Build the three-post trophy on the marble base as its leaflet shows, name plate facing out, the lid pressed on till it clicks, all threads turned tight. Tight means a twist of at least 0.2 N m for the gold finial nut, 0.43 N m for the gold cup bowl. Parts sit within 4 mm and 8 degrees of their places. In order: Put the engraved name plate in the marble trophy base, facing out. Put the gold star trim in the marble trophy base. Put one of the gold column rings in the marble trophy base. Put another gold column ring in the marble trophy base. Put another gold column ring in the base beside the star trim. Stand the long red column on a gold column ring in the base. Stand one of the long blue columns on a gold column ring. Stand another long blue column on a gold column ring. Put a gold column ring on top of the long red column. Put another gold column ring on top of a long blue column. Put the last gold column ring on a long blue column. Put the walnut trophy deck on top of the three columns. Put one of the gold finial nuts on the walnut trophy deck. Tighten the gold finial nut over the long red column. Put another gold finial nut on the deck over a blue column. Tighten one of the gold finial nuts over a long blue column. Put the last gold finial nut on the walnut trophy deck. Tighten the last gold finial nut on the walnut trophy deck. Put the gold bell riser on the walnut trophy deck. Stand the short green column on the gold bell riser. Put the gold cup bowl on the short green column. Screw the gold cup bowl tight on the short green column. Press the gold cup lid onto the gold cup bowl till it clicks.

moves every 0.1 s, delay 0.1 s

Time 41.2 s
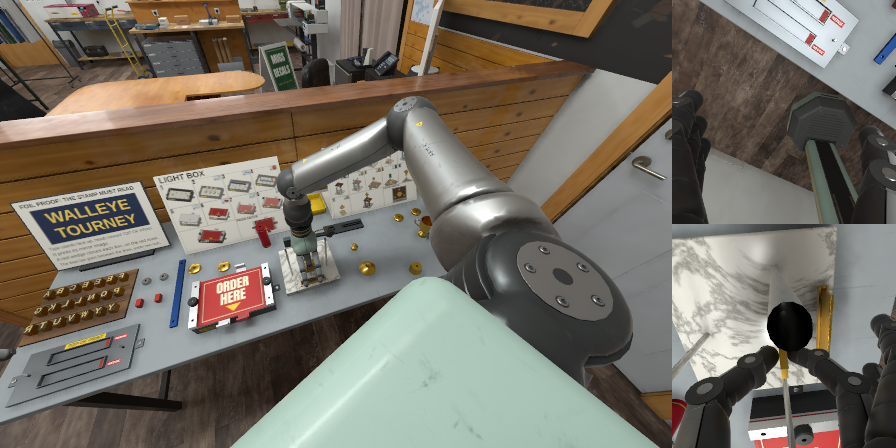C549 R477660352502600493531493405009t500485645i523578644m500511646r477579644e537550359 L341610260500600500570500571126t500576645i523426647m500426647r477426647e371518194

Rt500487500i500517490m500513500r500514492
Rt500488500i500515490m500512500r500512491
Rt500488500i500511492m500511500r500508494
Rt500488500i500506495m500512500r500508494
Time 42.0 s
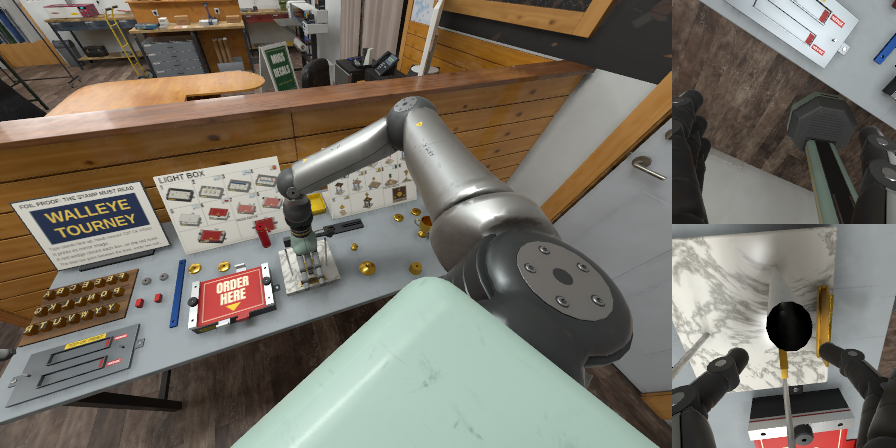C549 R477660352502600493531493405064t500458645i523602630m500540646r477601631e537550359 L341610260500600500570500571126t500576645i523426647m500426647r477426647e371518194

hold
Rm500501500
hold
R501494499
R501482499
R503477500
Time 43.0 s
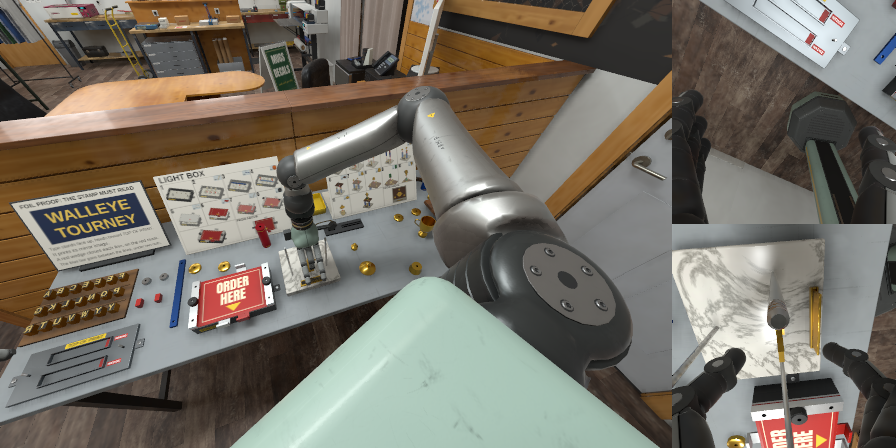C549 R481651353502600494531493405066t500457645i523603629m500541646r477601631e547545359 L341610260500600500570500571126t500576645i523426647m500426647r477426647e372518194

R559495513
R565494515e558496488
R567494514
R566494513500503499500
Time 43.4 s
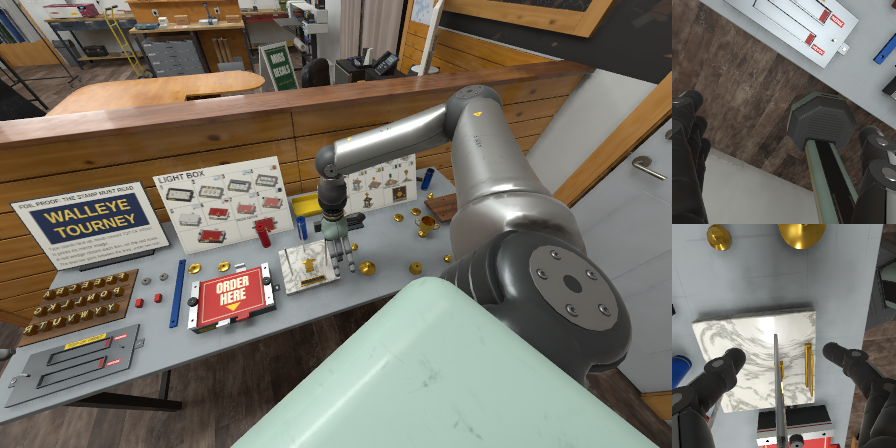C549 R503649358502600493531493405066t500457645i523603629m500541646r477601631e566544355 L341610260500600500570500571126t500576645i523426647m500426647r477426647e371518194

R565496513500507499500
R565497513500514499500
R566497513501522499500e551514466
R565497511502528499500
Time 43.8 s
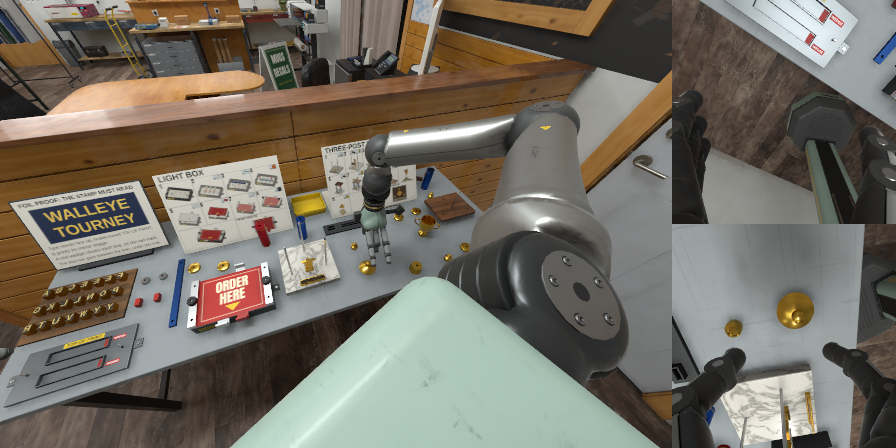C549 R531647364501600493519493402066t500457645i523603629m500541646r477601631e593548343 L341609260500600500570500571126t500576645i523426647m500426647r477426647e371518194

R564498510502532499500
R565500510501535499500e533512464
R564501510501537499500e526500469
R565502509502539498500e521493472
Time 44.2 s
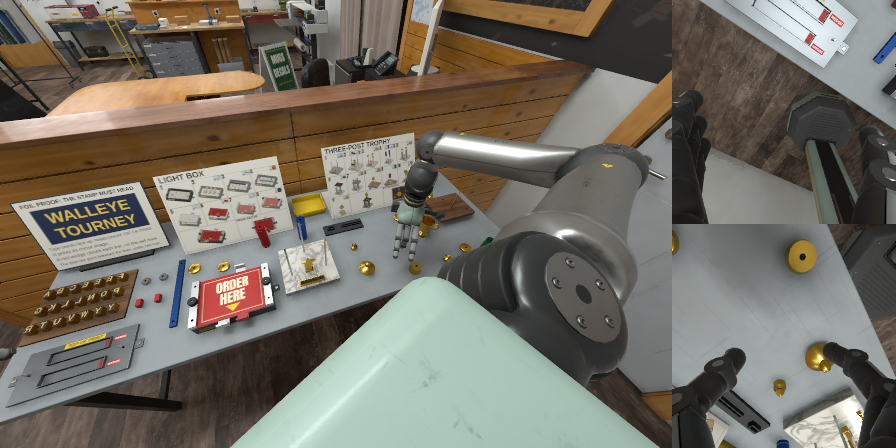C549 R563648370498600495465494407066t500457645i523603629m500541646r477601631e614556322 L341610260500600500570500571126t500576645i523426647m500426647r477426647e371519194

R564503508502538498500e516488476 Le500501502
R563504509502538499500e511483482 Le500500503
R565507508501539498500e506486488
R564509507501538498500e505495491
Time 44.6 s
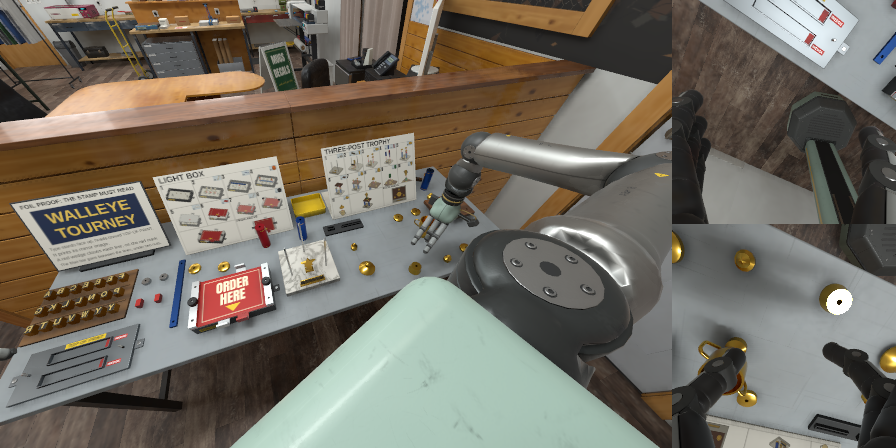C549 R589649373497600497423496436066t500457645i523603629m500541646r477601631e619551314 L341610260500600500570500571126t500576645i523426647m500426647r477426647e371518195

R564514506501536498500
R560519505501533498500
R549524503501527498500
R538527501501521498500
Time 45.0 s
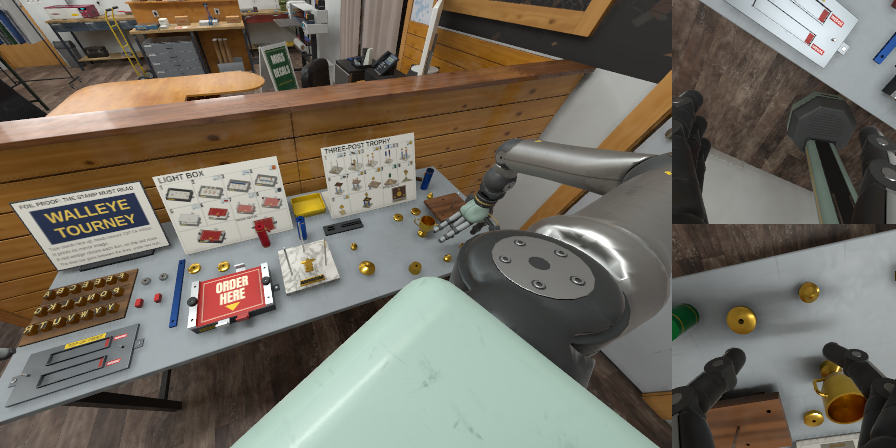C549 R616655377498600499401498486066t500457645i523603629m500541646r477601631e619550312 L341610260500600500570500571126t500576645i523426647m500426647r477426647e371518195

R520526500501514499500
R509520499501509499500
R503509499
hold
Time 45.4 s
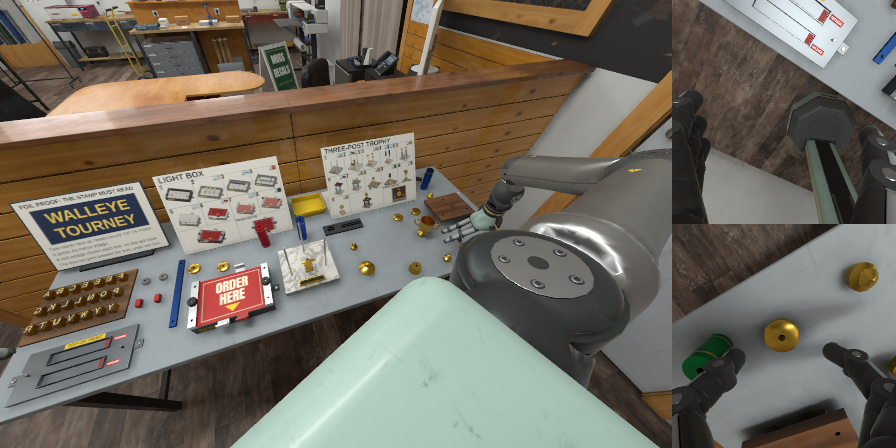C549 R627667377500600499401500512066t500457645i523603629m500541646r477601631e617553317 L341610260500600500570500571126t500576645i523426647m500426647r477426647e371518194

hold
hold
hold
hold
